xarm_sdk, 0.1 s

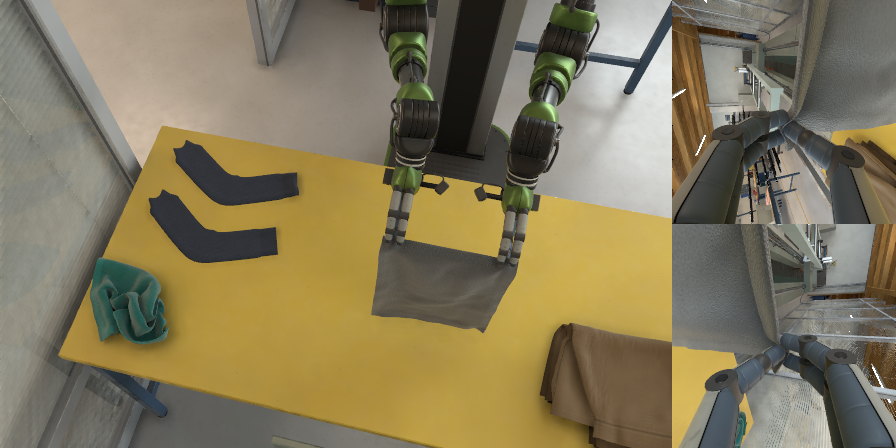R 820 -92 1189, 95 0 -33, 33 1 95, 0, tips 0 -7 145, 12 5 146, -12 5 146. L 820 128 1190, 95 0 -32, -32 0 -95, 0, tips 0 8 144, 12 -4 146, -12 -5 146. Base. Camera 1405 -36 2328, -45 -14 -88, -23 97 -3
right.set_servo_cartesian([819.7, -92.2, 1188.6, 109.1, 0.4, 89.9])
right.set_gripper_position(0)
right.move_thumb(0.0, -7.3, 144.6)
right.move_index(11.5, 5.0, 146.2)
right.move_middle(-11.5, 4.7, 146.1)
left.set_servo_cartesian([819.9, 128.0, 1190.2, -108.8, 0.1, -90.1])
left.set_gripper_position(0)
left.move_thumb(0.0, 8.1, 144.3)
left.move_index(11.5, -4.2, 146.1)
left.move_middle(-11.5, -4.6, 145.5)
base.move(0.0, 0.0, 0.0)

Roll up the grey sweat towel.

right.set_servo_cartesian([830.4, -93.0, 1196.7, 108.3, 0.2, 89.9])
right.move_thumb(0.0, 24.0, 122.8)
right.move_index(11.5, -21.0, 130.9)
right.move_middle(-11.5, -20.9, 130.4)
left.set_servo_cartesian([829.7, 127.4, 1197.2, -108.2, 0.1, -90.4])
left.move_thumb(0.0, -22.8, 123.1)
left.move_index(11.5, 21.3, 131.2)
left.move_middle(-11.5, 19.3, 131.6)
